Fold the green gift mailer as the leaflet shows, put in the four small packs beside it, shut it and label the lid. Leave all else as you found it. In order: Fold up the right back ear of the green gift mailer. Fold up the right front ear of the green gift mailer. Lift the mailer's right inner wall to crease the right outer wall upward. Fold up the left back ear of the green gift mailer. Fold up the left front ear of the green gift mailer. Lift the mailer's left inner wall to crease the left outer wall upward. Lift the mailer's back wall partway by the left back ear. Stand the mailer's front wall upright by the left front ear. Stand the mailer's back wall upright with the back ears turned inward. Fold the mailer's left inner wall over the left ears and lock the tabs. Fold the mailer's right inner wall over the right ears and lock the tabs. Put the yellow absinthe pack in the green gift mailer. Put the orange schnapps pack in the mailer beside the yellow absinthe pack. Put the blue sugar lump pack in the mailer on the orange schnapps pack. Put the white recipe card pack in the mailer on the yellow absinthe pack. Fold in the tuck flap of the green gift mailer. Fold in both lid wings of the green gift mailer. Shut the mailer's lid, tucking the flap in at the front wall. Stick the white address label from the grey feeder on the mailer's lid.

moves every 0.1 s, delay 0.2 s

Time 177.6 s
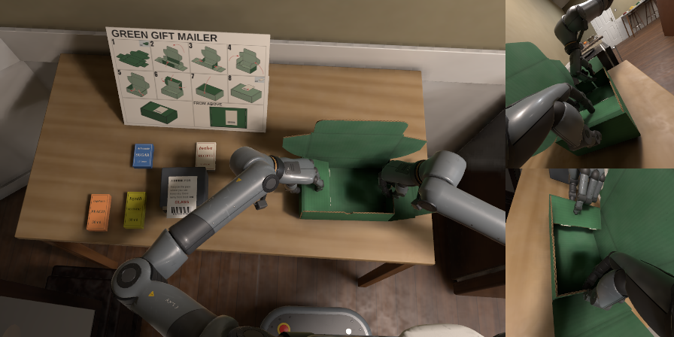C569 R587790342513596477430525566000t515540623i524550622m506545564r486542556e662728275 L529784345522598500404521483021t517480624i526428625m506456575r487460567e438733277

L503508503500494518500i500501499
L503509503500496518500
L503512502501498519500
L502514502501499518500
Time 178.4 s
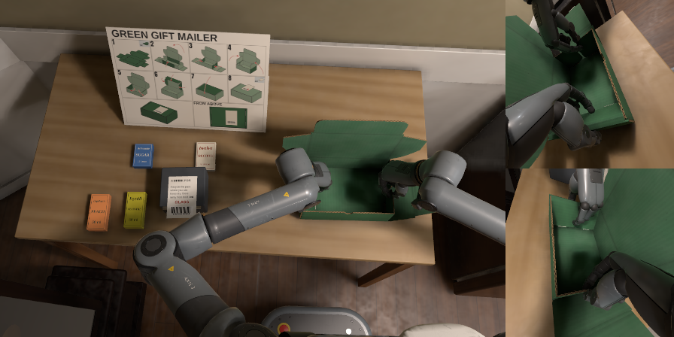C569 R587790342513596477430525566000t515540623i524550622m506545564r486542556e662728275 L530792346471596501408473470021t516480624i526429624m506456575r487460566e448732291

Lt502490499i500504500m500500498r500501500
Lt502484497i499511497m500500497r500500497
Lt503480496i499515496
Lt504469491i498525491m500500497r500500497
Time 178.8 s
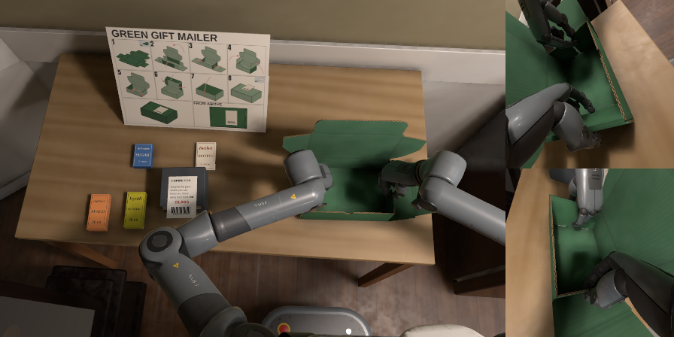C569 R587790342513596477430525566000t516539623i524550622m506545564r486542556e662728275 L530793346466594502410468470024t516483624i526428625m506456575r487459565e450733292

Lt505459484i497529485m500500497r500500497
L500504500t505460484i498522488m500500497r500500497
L501503500t506459482i499512494m500500497r500499498
L501503500i499509497m500500497
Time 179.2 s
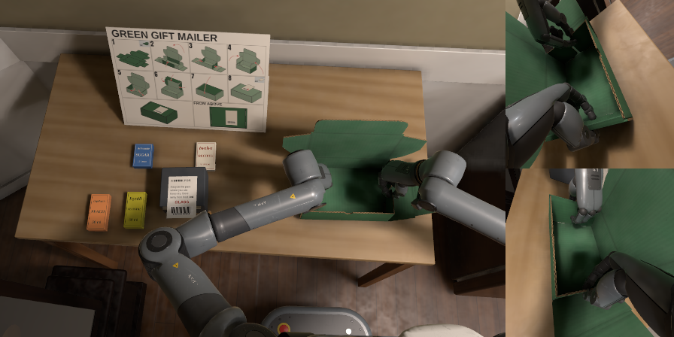C569 R587790342513596477430525566000t516540623i524550622m506545564r486542556e662728275 L529793346465594502410467471004t516474621i524451617m506456571r487457563e450733292

L501502500t505463484m500500497r500500498
L500502500i499510495m500500497r500501499
Lt506464484m500500497r500501499
L500502500
